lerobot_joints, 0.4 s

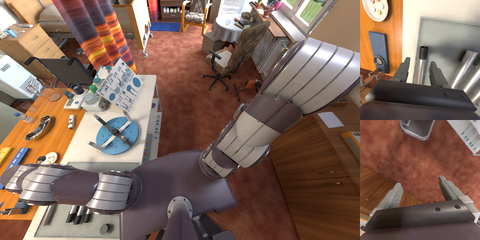R joints 58 0 12 127 -1 42 0, 203 -418 396, -1 0 -100, 85 53 -1, 94. L joints 67 73 31 24 -2 40 96, 280 722 107, 5 19 -98, -32 -93 -20, 50. Torso joints 868. Base. Camera 5 -17 927, 48 -14 -87, -27 -96 0
{"right_j1.pos": 57.9, "right_j2.pos": 0.0, "right_j3.pos": 11.8, "right_j4.pos": 126.5, "right_j5.pos": -0.5, "right_j6.pos": 42.0, "right_j7.pos": 0.3, "right_grip.pos": 100, "left_j1.pos": 67.0, "left_j2.pos": 72.6, "left_j3.pos": 31.3, "left_j4.pos": 24.5, "left_j5.pos": -2.4, "left_j6.pos": 40.1, "left_j7.pos": 95.9, "left_grip.pos": 54, "t1.pos": 868.1, "forward.pos": 0.0, "left.pos": 0.0, "turn_left.pos": 0.0}

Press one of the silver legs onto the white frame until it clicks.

{"right_j1.pos": 57.9, "right_j2.pos": 0.0, "right_j3.pos": 11.8, "right_j4.pos": 126.6, "right_j5.pos": -0.5, "right_j6.pos": 42.0, "right_j7.pos": 0.3, "right_grip.pos": 100, "left_j1.pos": 67.5, "left_j2.pos": 75.4, "left_j3.pos": 30.1, "left_j4.pos": 23.2, "left_j5.pos": -2.6, "left_j6.pos": 39.1, "left_j7.pos": 99.5, "left_grip.pos": 54, "t1.pos": 868.1, "forward.pos": 0.0, "left.pos": 0.0, "turn_left.pos": 0.0}
